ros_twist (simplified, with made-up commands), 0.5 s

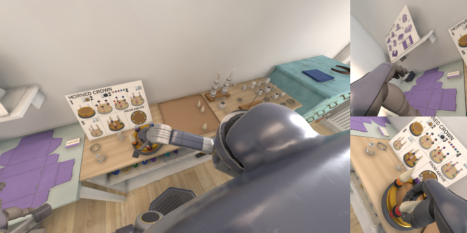R 400 -93 117, 0 1 -100, 98 20 0, 19, tips 13 29 125, 24 63 125, 6 64 125, -10 43 56, -22 42 51. L 400 328 264, 54 17 -83, -79 -24 -56, 96, tips 15 12 123, 21 -106 124, 4 -106 125, -13 -107 122, -28 -104 102. Base. Head -37 52. Camera 92 -47 696, 50 -37 -78, -60 -80 0

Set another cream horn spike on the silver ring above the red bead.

right_twist: {linear: {x: 0.001, y: 0.000, z: 0.001}, angular: {x: 0.00, y: 0.01, z: -0.78}}
right_gripper: {position: 0.019}
right_thumb: {thumb_x: -0.011, thumb_y: -0.035, thumb_z: 0.008}
right_index: {index_x: 0.002, index_y: 0.017, index_z: 0.005}
right_middle: {middle_x: 0.001, middle_y: 0.014, middle_z: 0.005}
right_ring: {ring_x: 0.000, ring_y: 0.000, ring_z: 0.000}
right_little: {little_x: 0.000, little_y: 0.000, little_z: 0.000}
left_twist: {linear: {x: 0.000, y: 0.001, z: -0.001}, angular: {x: 0.00, y: 0.00, z: 0.00}}
left_gripper: {position: 0.096}
left_thumb: {thumb_x: 0.000, thumb_y: 0.000, thumb_z: 0.000}
left_index: {index_x: 0.000, index_y: 0.000, index_z: 0.000}
left_middle: {middle_x: 0.000, middle_y: 0.000, middle_z: 0.000}
left_ring: {ring_x: 0.000, ring_y: 0.000, ring_z: 0.000}
left_little: {little_x: 0.000, little_y: 0.000, little_z: 0.000}
cmd_vel: {linear: {x: 0.000, y: 0.000}, angular: {z: 0.000}}
head: {pan: 0.00, tilt: 0.00}
